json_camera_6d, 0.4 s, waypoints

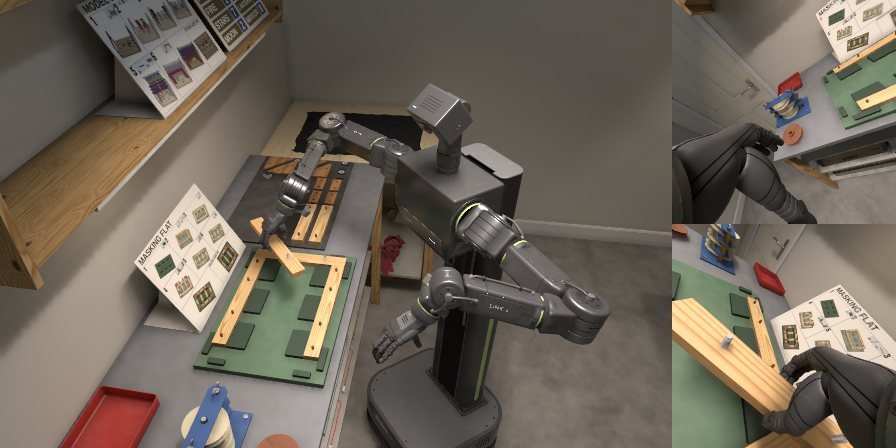R -197 66 1761, 3 80 60, -85 33 -40, 38, tips 13 13 105, 20 64 105, 5 64 105, -8 34 49, -17 32 46. L 139 281 1218, 3 80 60, 97 -16 16, 81, tips 13 10 103, 18 -89 104, 3 -90 105, -11 -90 102, -24 -88 86. Base. Camera 1243, -3 -80 -60
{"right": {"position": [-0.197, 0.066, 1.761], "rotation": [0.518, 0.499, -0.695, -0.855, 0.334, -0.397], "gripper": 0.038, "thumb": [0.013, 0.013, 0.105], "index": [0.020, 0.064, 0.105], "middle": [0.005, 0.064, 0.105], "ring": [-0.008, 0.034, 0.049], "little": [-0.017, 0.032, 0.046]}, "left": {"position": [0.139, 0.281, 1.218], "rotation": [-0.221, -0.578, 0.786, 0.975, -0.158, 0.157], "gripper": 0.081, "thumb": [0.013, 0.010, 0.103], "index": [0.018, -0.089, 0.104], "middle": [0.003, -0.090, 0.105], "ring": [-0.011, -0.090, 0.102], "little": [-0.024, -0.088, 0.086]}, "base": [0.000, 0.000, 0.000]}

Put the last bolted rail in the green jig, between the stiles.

{"right": {"position": [-0.206, 0.179, 1.632], "rotation": [0.794, 0.345, -0.500, -0.607, 0.491, -0.625], "gripper": 0.023, "thumb": [0.016, 0.048, 0.093], "index": [0.018, 0.046, 0.101], "middle": [0.005, 0.045, 0.099], "ring": [-0.008, 0.034, 0.049], "little": [-0.016, 0.032, 0.046]}, "left": {"position": [0.139, 0.281, 1.217], "rotation": [-0.221, -0.578, 0.786, 0.975, -0.158, 0.157], "gripper": 0.081, "thumb": [0.013, 0.010, 0.103], "index": [0.018, -0.089, 0.104], "middle": [0.003, -0.090, 0.105], "ring": [-0.011, -0.090, 0.102], "little": [-0.024, -0.088, 0.086]}, "base": [0.000, 0.000, 0.000]}
